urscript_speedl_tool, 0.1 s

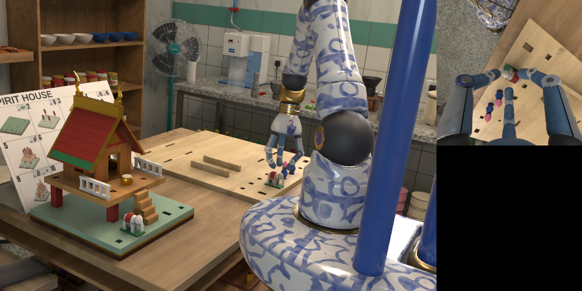R 221 461 1315, -5 99 -13, -86 2 51, 36, tips 0 -26 147, 23 13 147, -23 13 147. Base. Camera 555, 2 30 95, 100 -8 0

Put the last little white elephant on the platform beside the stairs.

speedl(in_tool([-0.021, -0.005, 0.040, 0.00, 0.00, 0.00]), a=5)
rq_move(191)
set_thumb([0.000, 0.000, 0.000])
set_index([0.000, 0.000, 0.000])
set_middle([0.000, 0.000, 0.000])
set_base([0.000, 0.000, 0.00])
